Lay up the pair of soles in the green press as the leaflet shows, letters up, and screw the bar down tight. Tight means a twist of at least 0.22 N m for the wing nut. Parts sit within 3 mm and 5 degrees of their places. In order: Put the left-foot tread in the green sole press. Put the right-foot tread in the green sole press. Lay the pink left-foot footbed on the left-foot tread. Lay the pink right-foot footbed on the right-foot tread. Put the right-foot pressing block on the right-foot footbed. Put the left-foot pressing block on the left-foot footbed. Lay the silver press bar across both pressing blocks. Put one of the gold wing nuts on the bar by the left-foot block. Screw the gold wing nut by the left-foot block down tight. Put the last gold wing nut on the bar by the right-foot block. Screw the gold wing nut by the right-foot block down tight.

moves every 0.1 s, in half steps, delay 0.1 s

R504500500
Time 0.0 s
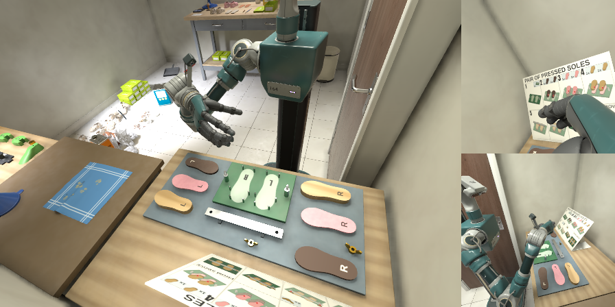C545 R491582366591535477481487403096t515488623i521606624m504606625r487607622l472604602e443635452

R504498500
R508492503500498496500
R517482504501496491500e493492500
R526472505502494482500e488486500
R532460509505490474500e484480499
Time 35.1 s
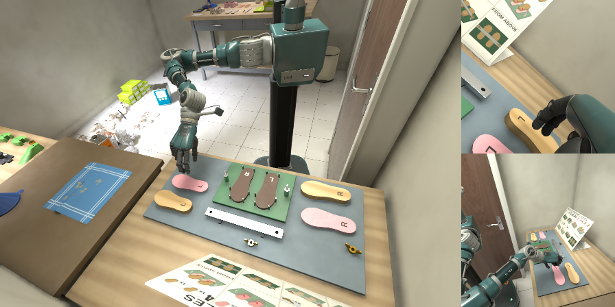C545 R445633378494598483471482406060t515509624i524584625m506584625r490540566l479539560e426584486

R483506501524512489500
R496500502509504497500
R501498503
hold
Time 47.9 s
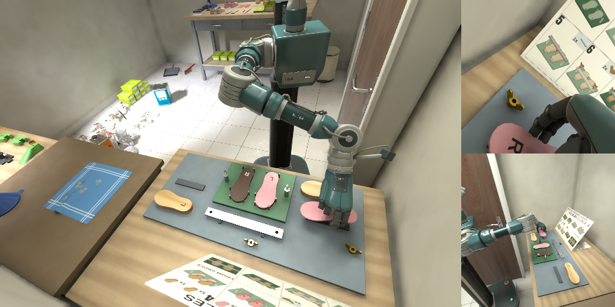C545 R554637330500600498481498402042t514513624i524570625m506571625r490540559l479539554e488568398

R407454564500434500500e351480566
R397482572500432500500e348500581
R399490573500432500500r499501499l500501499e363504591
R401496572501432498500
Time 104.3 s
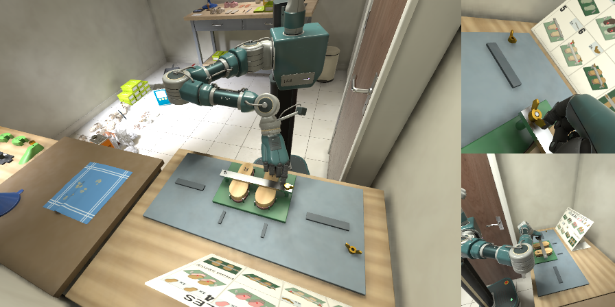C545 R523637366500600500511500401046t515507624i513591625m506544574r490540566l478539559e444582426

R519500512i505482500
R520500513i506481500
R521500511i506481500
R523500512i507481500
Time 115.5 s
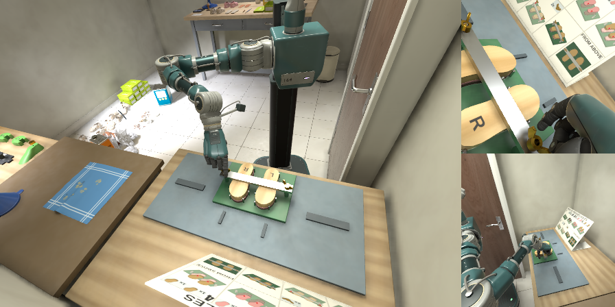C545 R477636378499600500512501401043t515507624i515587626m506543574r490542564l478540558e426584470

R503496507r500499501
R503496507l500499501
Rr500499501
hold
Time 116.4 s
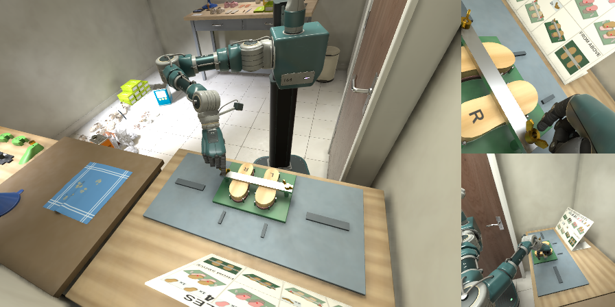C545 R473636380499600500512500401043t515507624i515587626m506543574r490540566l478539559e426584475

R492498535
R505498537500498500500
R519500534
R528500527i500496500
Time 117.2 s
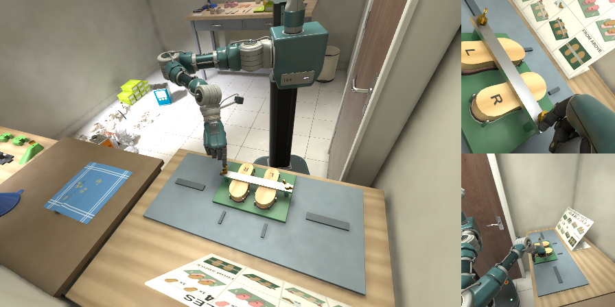C545 R478636388500600500512500401042t515507624i514585625m506543574r490540566l478539559e426585478

R519500467i502501501
R504500464i502503501
R488500466i501504500
R477500473i500505500
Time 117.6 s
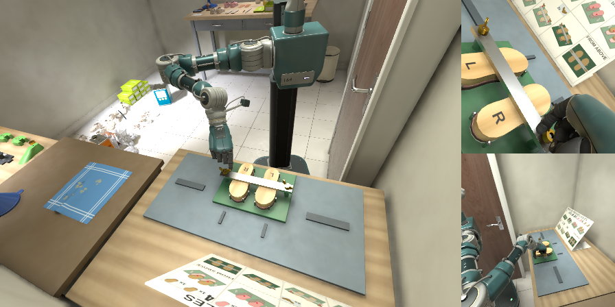C545 R481636382500600501513501401041t515507625i516583626m506543574r490540566l478539559e426585471

R471498486
R466498497i499505500
R466498512i498504499
R470500524
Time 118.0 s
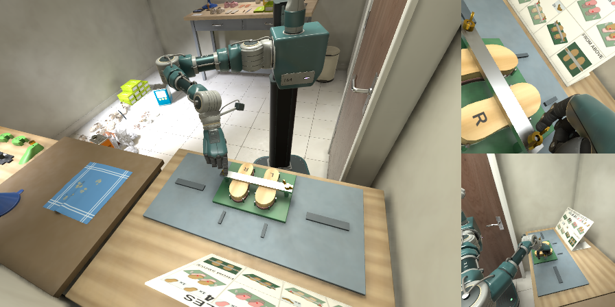C545 R475636379500600501513501401043t515507625i517588626m506543574r490540566l478539559e426585473

R483500534
R494500539
R510498537i499496500
R522498533i499494500
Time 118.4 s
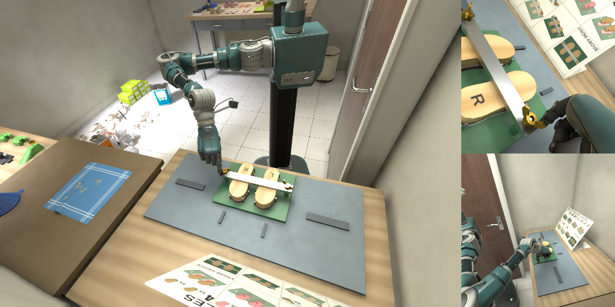C545 R471636385500600500513500401046t515507625i515593625m506543574r490540566l478539560e426584481

R534500522i500493501
R538500510i501493501
R541500495i502494501
R537500483i502496500
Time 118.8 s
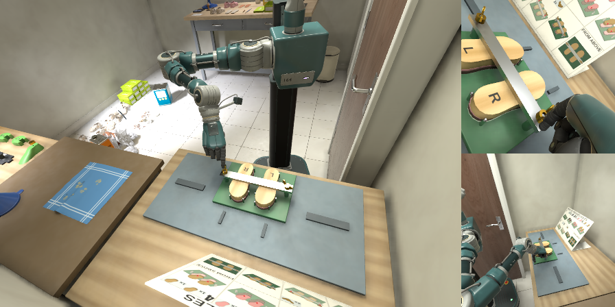C545 R477636388500600500512500401042t515507624i513586625m506543574r490540566l478539560e426584479

R527500472i502499500
R514500466
R498500466i502503500
R486500470i501505500
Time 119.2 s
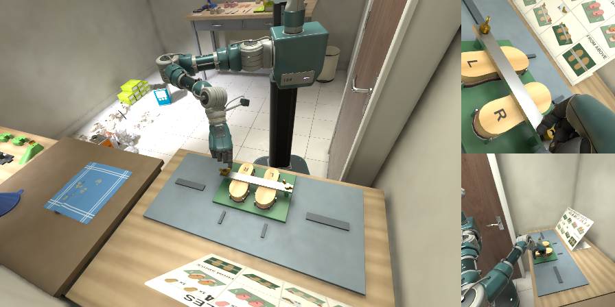C545 R481636383500600500513500401040t515507625i515581625m506543574r490540566l478539559e426585471

R474500478i501506500
R467500488i500507500
R465498503i499506500
R467498514i498505500
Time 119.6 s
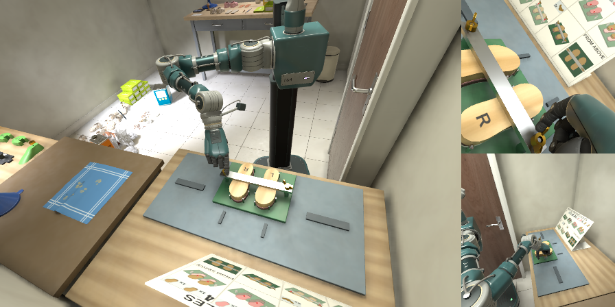C545 R476637379500600501513501401042t515507625i517587626m506543574r490540566l478539560e426585472

R474498529
R486500536i498499500
R501500539i498496500
R515498536i498494500
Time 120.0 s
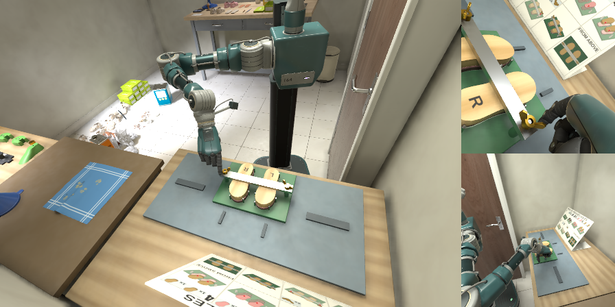C545 R471637384500600500513500401046t515507624i515593625m506543574r490540566l478539560e426584480

R527498529i499493500
R536500518i500492500
R540500504i501493501
R539500492i502495501
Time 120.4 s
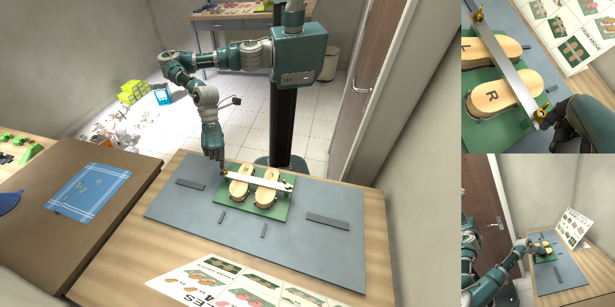C545 R476637389500600500512500401043t515507624i513587625m506543574r490540566l478539560e426584480

R533500478
R522500469i503500500
R508500465i502502500
R494500465i502504500e502494475
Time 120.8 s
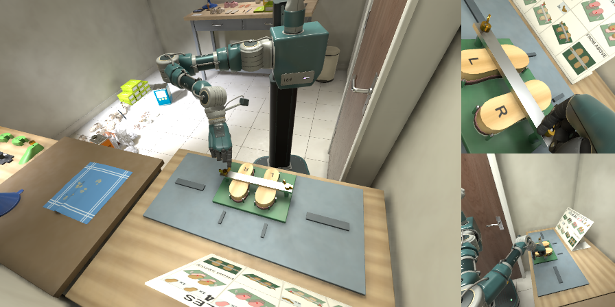C545 R481637384500600500513500401040t515507625i515581626m506543574r490540566l478539560e426585472

R482500472i501506500
R471500482i500507500
R466500494i499507500
R464498508i499506499
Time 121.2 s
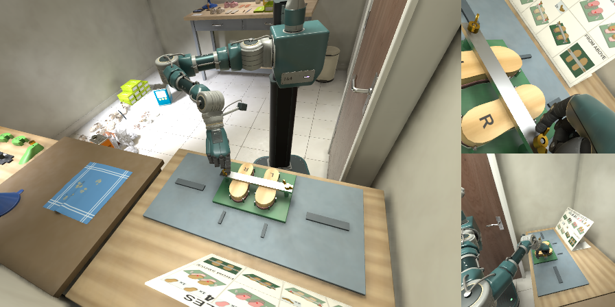C545 R477637379500600501513501401042t515507625i517585626m506543574r490540566l478539560e426584471

R470498521i498503499
R478498531e498504544
R492498538i498498500e499506542
R506498539i498496500
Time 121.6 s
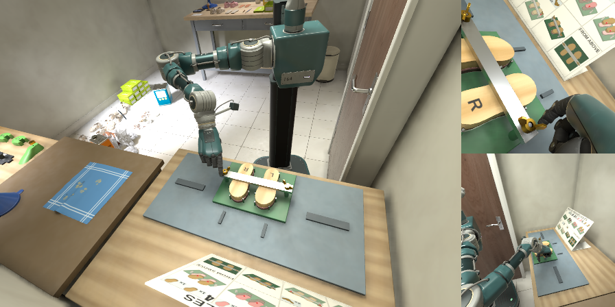C545 R471637383500600500513500401046t515507624i516592625m506543574r490540566l478539560e426584479

R519498534i499494501
R530500527i500493501
R539500513i501492501
R542500501i502493501
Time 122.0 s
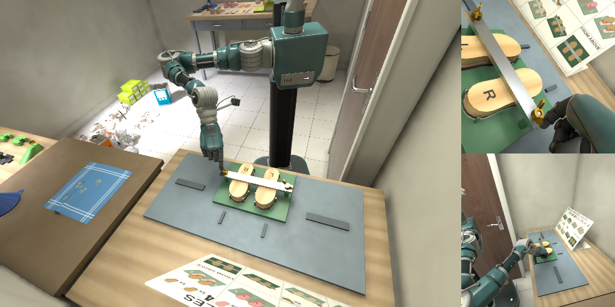C545 R474637389500600500512500401044t515507624i513589625m506543574r490540566l478539560e426584481

R539500484i502495500
R531500475
R517500466i502501500e502498461
R504500464i501504500
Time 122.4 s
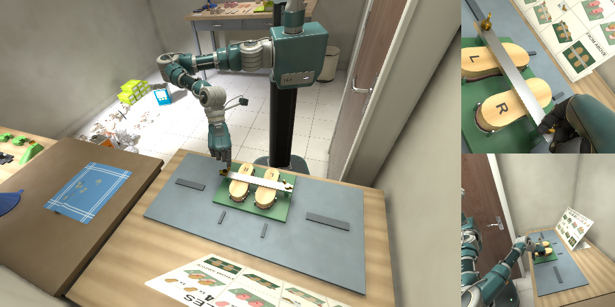C545 R481637385500600500513500401040t515507624i515581625m506543574r490540566l478539560e426585473

R487500468i501505500
R476500475i500506500
R468500487i500506500
R465498499i499506500
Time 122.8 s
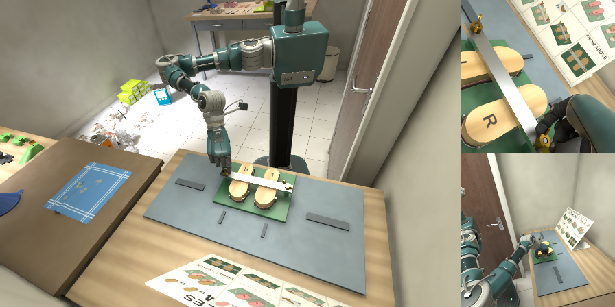C545 R478637379500600501513501401041t515507625i517584626m506543574r490540566l478539560e426585471

R467498514i498505500
R474498526
R487500535e499502542
R498500537i498497500e500504538
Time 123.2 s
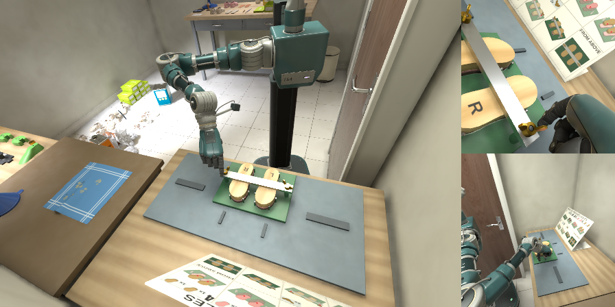C545 R472637382500600500513500401045t515507625i516592625m506543574r490540566l478539560e426584478

R503500525i499495500
Ri500493500
R502498504i501493500
Ri501493500
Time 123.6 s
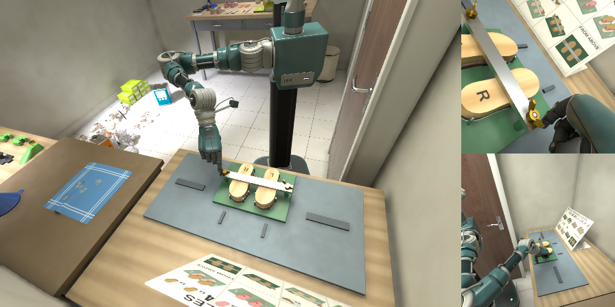C545 R471637385500600500513500401045t515507624i514591625m506543574r490540566l478539560e426584480

Ri501493500
hold
Ri501493501
R504500505
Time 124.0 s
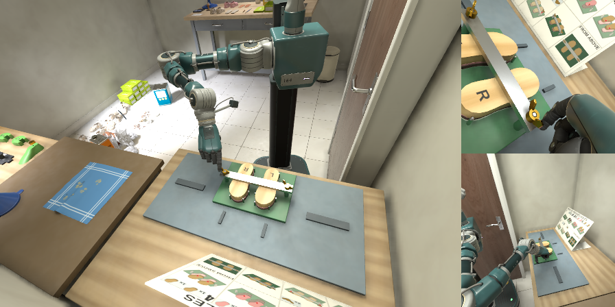C545 R471637385500600500513500401044t515507624i514588625m506543574r490540566l478539560e426584480

R507500507500502500500
R508500510
R508500510i502494500
R510500511
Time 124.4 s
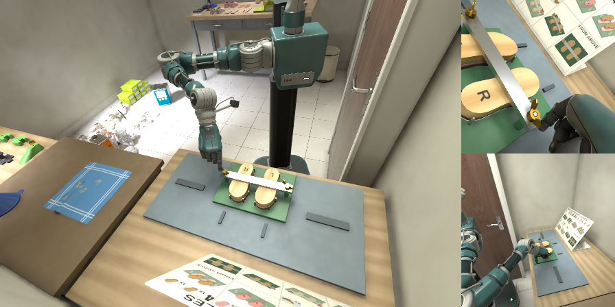C545 R472637386500600500511500401043t515507624i514587625m506543574r490540566l478539560e426584481

R511500509
R512500508
R513500509i502493501
R513500509
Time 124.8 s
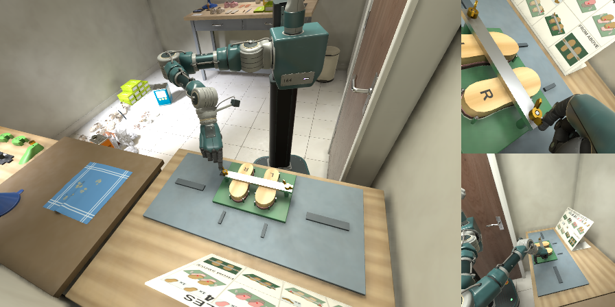C545 R472637387499600500511500401043t515507624i514588625m506543574r490540566l478539560e426584481

R515500510i502492501
R516500508
R516500508i503491501
R517500506i504490501
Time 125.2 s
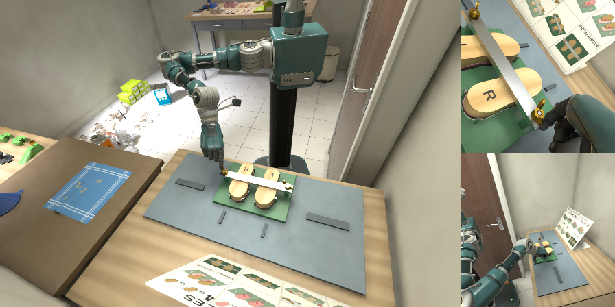C545 R473637388499600500510500401044t515507624i513589625m506543574r490540566l478539560e426584481

R519500507i505490500
R522500507i505489500
R522500507
R523500505i506490501
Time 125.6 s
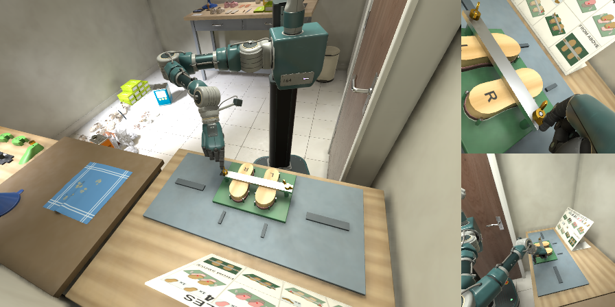C545 R474637388499600500509500400043t515507624i513587625m506543574r490540566l478539560e426584481

R525500506
R526500505
R527500503i507491501
R527500503
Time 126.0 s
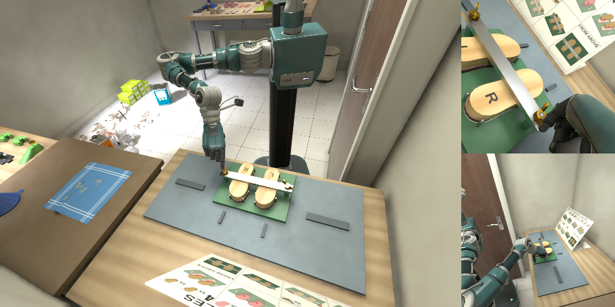C545 R475637388499600500508500400042t515507624i513586625m506543574r490540566l478539560e426585480

hold
Ri508493501
hold
hold
R511500512t500495500i509499501
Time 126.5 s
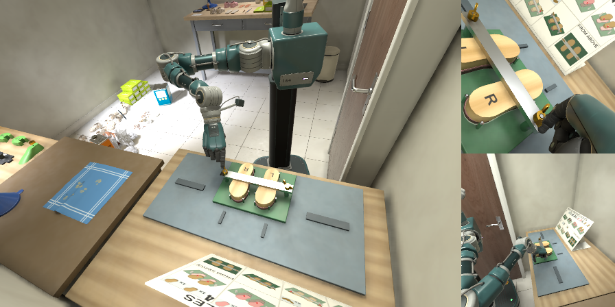C545 R475637387499600500508500400042t515507625i513585625m506543574r490540566l478539560e426585479

R497500515t500492500i510504501
R489500510i510504501
R487494499i508502501
R491472496i507501501
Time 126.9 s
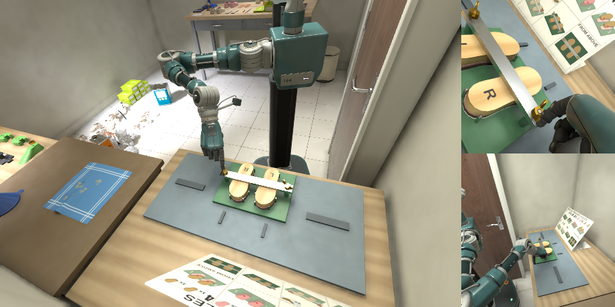C545 R472637388500600501510501401053t515500625i521592626m506543574r490540566l478539560e426584482

R498442499496496502500i503501500
R504406505480496509500i500502500
R505384510464498515500i495502499
R504384512456500517500i492502499
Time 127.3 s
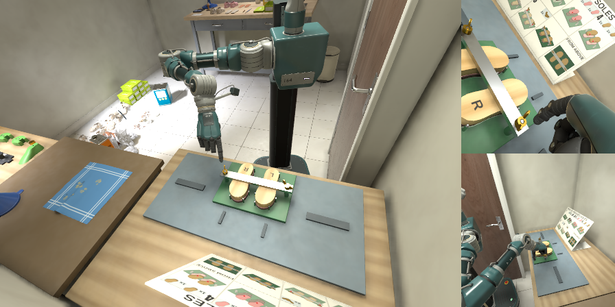C545 R472620388494599488512489401054t515499625i522593626m506543574r490540566l478539560e426583487

R503398509458500518500i494501499
R505422503468500513500i496500500e500508529
R503446502480500509500i498500500
R503472499491500503500
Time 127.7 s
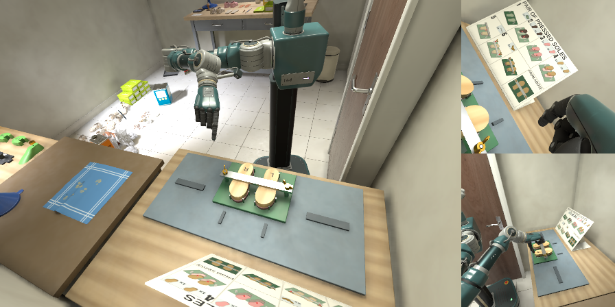C545 R472603389485593466514468406054t515499625i515594626m506543574r490540566l478539560e427584493

hold
hold
hold
hold
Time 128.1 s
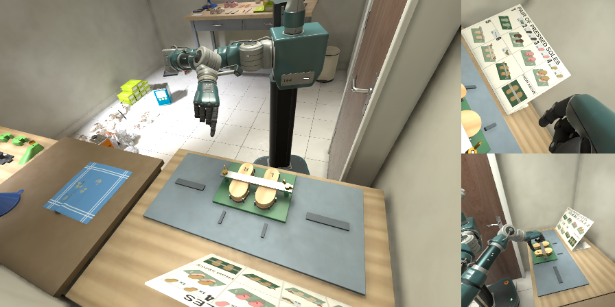C545 R472602388485592464514466407054t515499625i515594626m506543574r490540566l478539560e427584493

hold
hold
hold
hold
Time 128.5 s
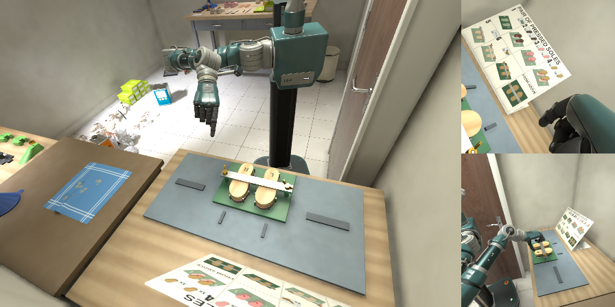C545 R472602388485592464514466407054t515499625i515594626m506543574r490540566l478539560e427584493

hold
hold
hold
hold
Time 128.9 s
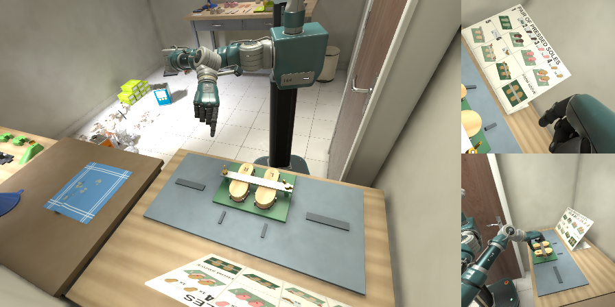C545 R472602388485592464514466407054t515499625i515594626m506543574r490540566l478539560e427584493

done
